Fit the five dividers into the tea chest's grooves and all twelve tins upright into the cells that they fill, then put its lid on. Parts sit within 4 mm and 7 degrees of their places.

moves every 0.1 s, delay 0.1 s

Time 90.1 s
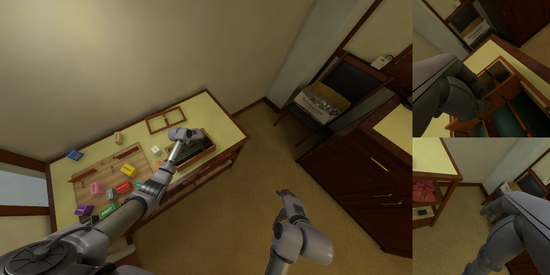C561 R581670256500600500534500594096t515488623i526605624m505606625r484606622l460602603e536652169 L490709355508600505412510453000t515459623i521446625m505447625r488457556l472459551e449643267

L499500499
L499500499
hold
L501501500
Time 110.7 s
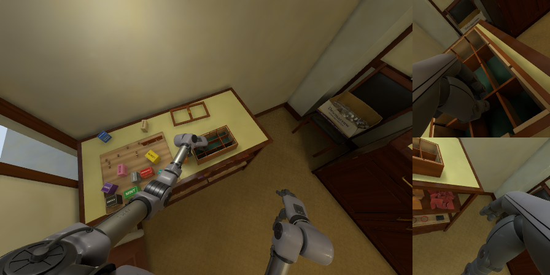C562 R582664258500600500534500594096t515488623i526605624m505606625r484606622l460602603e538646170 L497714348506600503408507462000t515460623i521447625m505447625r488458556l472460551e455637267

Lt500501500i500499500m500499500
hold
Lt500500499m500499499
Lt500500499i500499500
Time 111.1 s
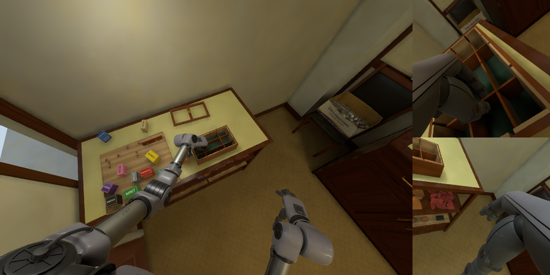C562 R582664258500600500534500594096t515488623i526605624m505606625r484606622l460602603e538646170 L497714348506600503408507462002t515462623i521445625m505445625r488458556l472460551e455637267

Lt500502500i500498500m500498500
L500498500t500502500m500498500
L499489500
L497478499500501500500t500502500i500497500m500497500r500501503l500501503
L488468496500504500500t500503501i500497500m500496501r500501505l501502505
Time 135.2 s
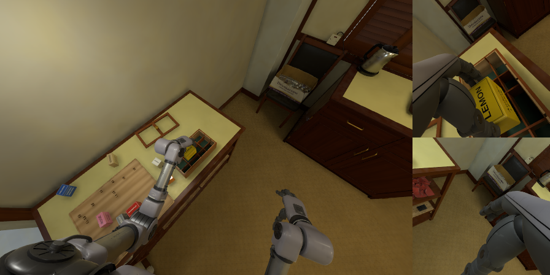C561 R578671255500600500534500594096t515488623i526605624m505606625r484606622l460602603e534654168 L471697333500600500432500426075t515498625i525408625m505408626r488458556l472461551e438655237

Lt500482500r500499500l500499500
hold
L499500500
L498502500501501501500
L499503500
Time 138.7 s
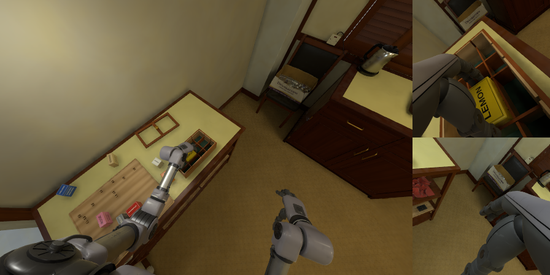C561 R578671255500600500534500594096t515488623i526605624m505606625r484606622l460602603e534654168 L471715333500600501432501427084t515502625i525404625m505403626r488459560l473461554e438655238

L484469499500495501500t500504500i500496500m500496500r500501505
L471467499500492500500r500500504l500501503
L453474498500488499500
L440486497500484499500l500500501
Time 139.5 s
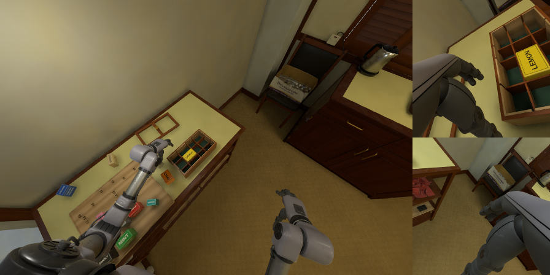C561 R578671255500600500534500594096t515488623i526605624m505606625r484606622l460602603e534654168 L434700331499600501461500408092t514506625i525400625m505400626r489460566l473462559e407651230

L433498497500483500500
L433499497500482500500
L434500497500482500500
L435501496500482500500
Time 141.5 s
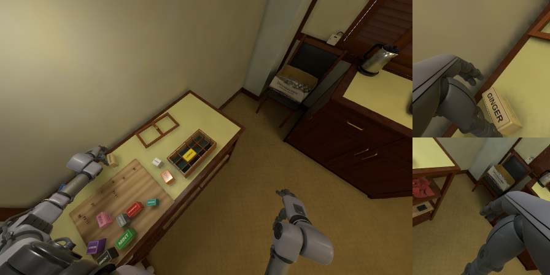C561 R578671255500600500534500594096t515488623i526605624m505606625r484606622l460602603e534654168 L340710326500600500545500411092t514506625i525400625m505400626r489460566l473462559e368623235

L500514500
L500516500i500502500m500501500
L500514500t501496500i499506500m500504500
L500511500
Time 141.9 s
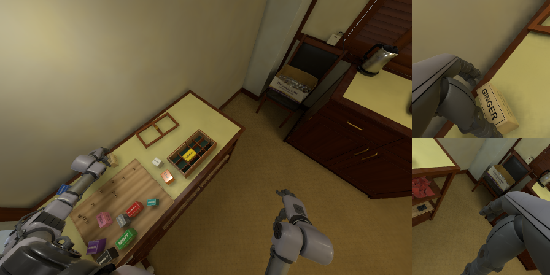C561 R578671255500600500534500594096t515488623i526605624m505606625r484606622l460602603e534654168 L340716326500600500546500411089t515506625i525402625m505401625r489460566l473462559e373628237

L500508500i500505500m500505500
L500504500t500497500i500505500m500505500
L500501500t500497500i499505500m500505500
Lt500496500i499505500m500505500
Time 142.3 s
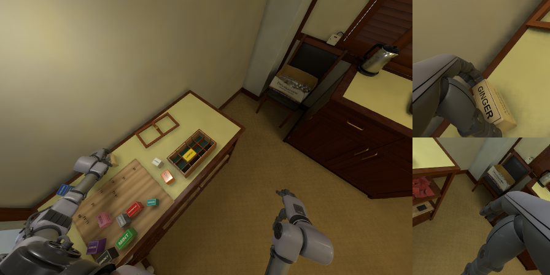C561 R578671255500600500534500594096t515488623i526605624m505606625r484606622l460602603e534654168 L340718326500600500546500411080t515502625i525408625m505406625r489460566l473462559e375630238

Lt500502500i500501500m500505500
Lm500501500
Lt500493501i500504501m500502500
Lt500485501i499507501m500505500r500500497l500500498
L500499500t500479500i499510500m500508499
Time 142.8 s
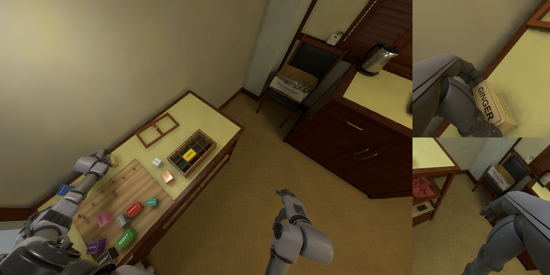C561 R578671255500600500534500594096t515488623i526605624m505606625r484606622l460602603e534654168 L340718326500600500546500411077t515502625i524410626m505409626r489460566l473462559e375630238

L500490500t501482500m500509499r500500497l500500497
L500478500i499510500r500500497
L499464500l500500498
L504455501500501500500r500500497l500500498
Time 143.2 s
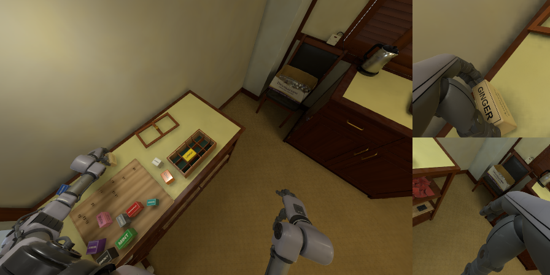C561 R578671255500600500534500594096t515488623i526605624m505606625r484606622l460602603e534654168 L340710326500600500546501411075t515500624i524410625m505410625r489460561l473462556e368622234

L519452501500505500500r500499497l500500498
L536458500500509499500
L553473499499513499500r500499497l500499498
L561487499499515499500
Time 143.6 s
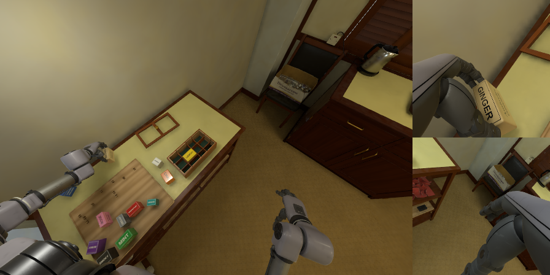C561 R578671255500600500534500594096t515488623i526605624m505606625r484606622l460602603e534654168 L353693326499600500535501406075t515500624i524410625m505410625r488459558l473462554e355599235

L565494499499516499500
L562496500499516499500t502483501r500499499l500499498
L562496500500516499500
L563496500500516499500
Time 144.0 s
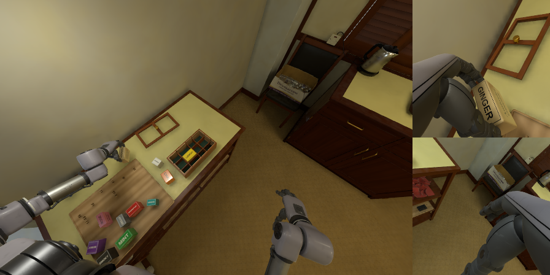C561 R578671255500600500534500594096t515488623i526605624m505606625r484606622l460602603e533654168 L381691326499600500512500401075t515500625i524410625m505410625r488458556l472461552e359608231

L562497500500515499500
L561498501500515499500
L562499500500516500500
L562499500500516500500
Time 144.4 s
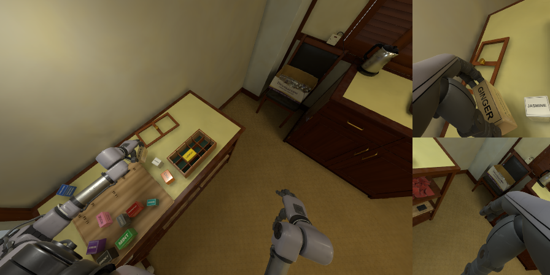C561 R578671255500600500534500594096t515488623i526605624m505606625r484606622l460602603e533654168 L404690326500600500492500400075t515500625i524410625m505410625r488458556l472461551e369624227

L563500500500516500500
L562501500500516500500
L561503500500516500500
L561503500500516500500
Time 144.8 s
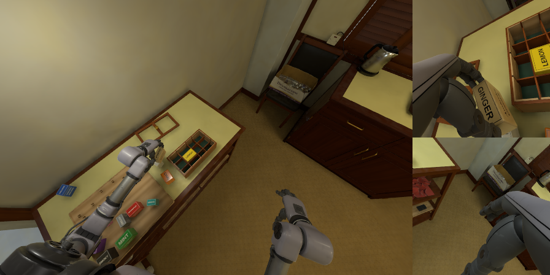C561 R578671255500600500534500594096t515488623i526605624m505606625r484606622l460602603e533654168 L431690326500600500469500405075t515500625i524410625m505410625r488458556l472461551e394645226

L563504500500516500500
L561504500500515500500
L559504500500515499500
L557504500499514499500
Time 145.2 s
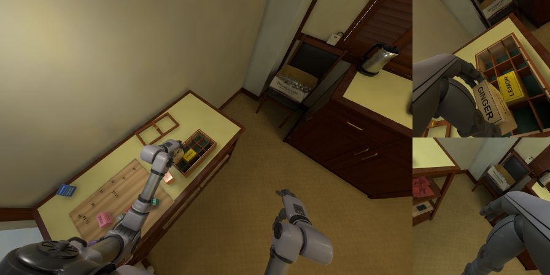C561 R578671255500600500534500594096t515488623i526605624m505606625r484606622l460602603e533654168 L462692326500600500445500416075t515500625i524410625m505410625r488458556l472461551e431656228

L549505500500512500500
L539506500500510500500
L525508500500506500500
L514508500500503500500
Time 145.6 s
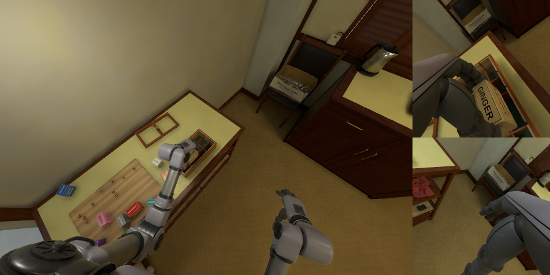C561 R578671255500600500534500594096t515488623i526605624m505606625r484606622l460602603e533654168 L479695326500600500433500425075t515500625i524410625m505410625r488458556l472461551e448655230

L505506500t500483500r500499500l500499500
L501502500500501499500
hold
L499500500500500500500
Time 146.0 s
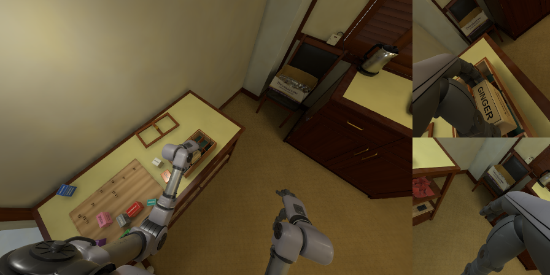C561 R578671255500600500534500594096t515488623i526605624m505606625r484606622l460602603e534654168 L480697326500600500432500427075t515500624i524410625m505410625r488457556l472460551e448655231

hold
L499501499500499500500
L498501498500499499500
L499502499
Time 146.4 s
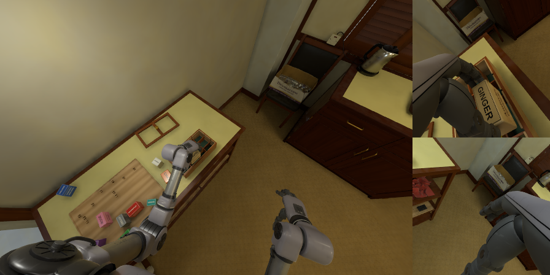C561 R578671255500600500534500594096t515488623i526605624m505606625r484606622l460602603e534654168 L480697325501600500433501426075t515500624i524410625m505410625r488457556l472460551e448655230

L499504500
L500507500
L500510500
L500512500
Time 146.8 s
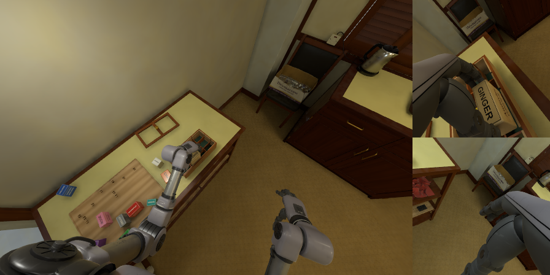C561 R578671255500600500534500594096t515488623i526605624m505606625r484606622l460602603e534654168 L480700325501600500433501426075t515500624i524411625m505410625r488457556l472460551e447655230

L500511500
L500510500t502482501
L500509500
L500507500
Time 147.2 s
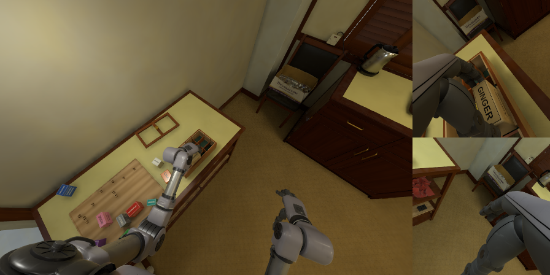C561 R578671255500600500534500594096t515488623i526605624m505606625r484606622l460602603e534654168 L480704325501600500433501426075t515500624i524410625m505410625r488457556l472460551e447655230

L500505500
L500503500
hold
hold
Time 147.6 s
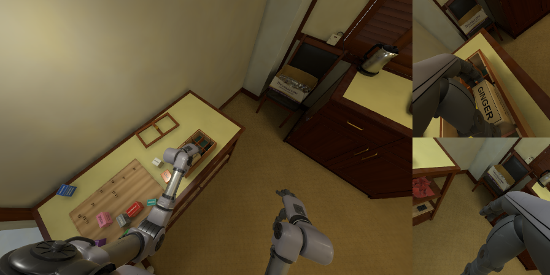C561 R578671255500600500534500594096t515488623i526605624m505606625r484606622l460602603e534654168 L480706325501600500433501426075t515500624i524410625m505410625r488457556l472460551e447655230

hold
L500505500
L500511500
L500515500
L500516500
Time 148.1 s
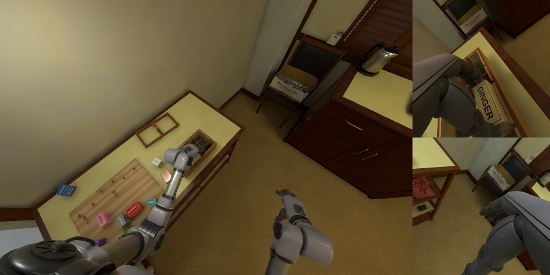C561 R578671255500600500534500594096t515488623i526605624m505606625r484606622l460602603e534654168 L480710325501600500433501426075t515500624i524410625m505410625r488457556l472460551e446655230

L500516500
L500513500t501487501i500507500m500506500
L500508501t500496500i500502500m500502500
L500505501t500501500i500499500m500499500
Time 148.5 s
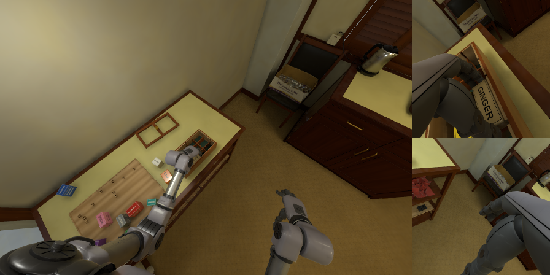C561 R578671255500600500534500594096t515488623i526605624m505606625r484606622l460602603e534654168 L480716325501600500433501426075t515501624i524410625m505410625r488457556l472460551e446655231

L500503500
Li500499500m500499500
Lt500500501i500499500m500499500
Lt500502500i500497500m500497500
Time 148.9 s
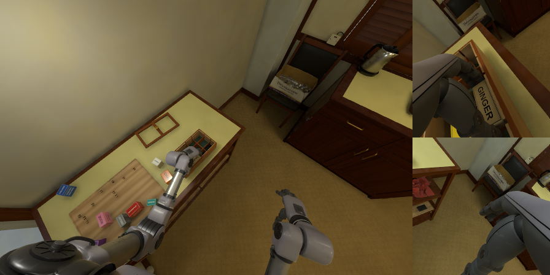C561 R578671255500600500534500594096t515488623i526605624m505606625r484606622l460602603e534654168 L480717325501600500433501426080t515503625i525408625m505408625r488457556l472460551e446655231

Lt500503500i500497500m500497500
Lt500502500i500496500m500496500r500501501l500501501
L500498500t500501500i500497500m500497500r500501505l500501504
L499489500t500498500r500501505l501502505
L494479501t500499500i500502500m500502500r500502509l501502507
L480473502t500496500i500505500m500505500
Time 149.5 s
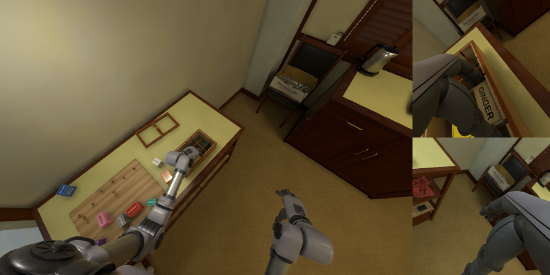C561 R578671255500600500534500594096t515488623i526605624m505606625r484606622l460602603e534654168 L480715325501600500433501426086t515505625i525404625m505404625r488458560l473461554e446655231

L465472503500499500500t500493500
L449479504t500490500i500505500m500505500
L440488506t500496500i500505500m500505500
L434493507t500496500
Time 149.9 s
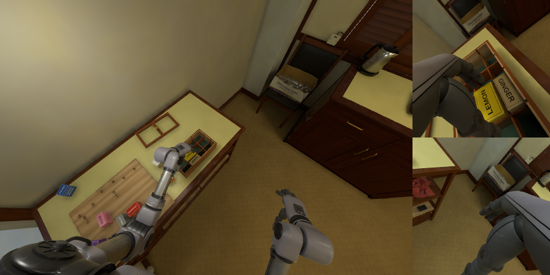C561 R578671255500600500534500594096t515488623i526605624m505606625r484606622l460602603e534654168 L462704327501600500434501425071t515496625i524410625m505410625r489460566l473463559e425655231

L434494506500499500500t500497500
L433496506t500500499
L434498506500499500500t500499500i500501500m500501500
L434500506i500500501m500500499
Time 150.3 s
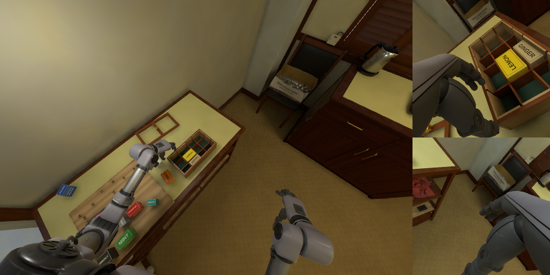C561 R578671255500600500534500594096t515488623i526605624m505606625r484606622l460602603e534654168 L438702329501600500434501425066t515494624i524413625m505413625r489460566l473463559e401648233

L436501505500499500500i500499500m500499500
L435503506i500499500m500499500
L435504506500499500500
L436505506
